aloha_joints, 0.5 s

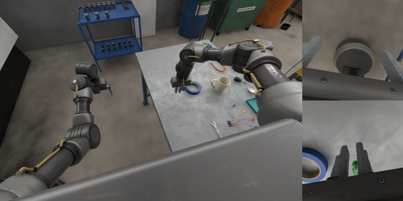R joints 76 37 -99 80 -71 -9 139, 550 -320 80, 1 -1 -100, 11 99 -1, 15. L joints 37 -9 1 73 -22 -112 25, 612 161 117, 0 0 -100, 0 -100 0, 110. Torso joints 901. Base. Camera 118 -18 723, 53 -14 -84, -26 -97 0
[0.642, -0.157, 0.021, 1.282, -0.379, -1.952, 0.431, 1.00, 1.328, 0.640, -1.724, 1.398, -1.241, -0.151, 2.431, 0.13, 0.901, 0.000, 0.000, 0.000]

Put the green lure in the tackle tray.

[0.640, -0.157, 0.020, 1.284, -0.379, -1.953, 0.432, 1.00, 1.330, 0.644, -1.723, 1.406, -1.249, -0.144, 2.417, 0.07, 0.901, 0.000, 0.000, 0.000]
